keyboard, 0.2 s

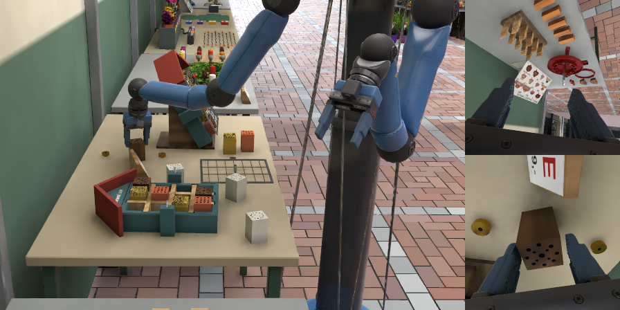R -338 727 1976, -11 97 23, -91 0 -42, 61. L 230 391 1124, -43 71 -56, 79 0 -61, 72. Base. Camera 797, 1 36 93, 100 -2 0

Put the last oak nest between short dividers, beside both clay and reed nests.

R> a1 f2 w1 x40
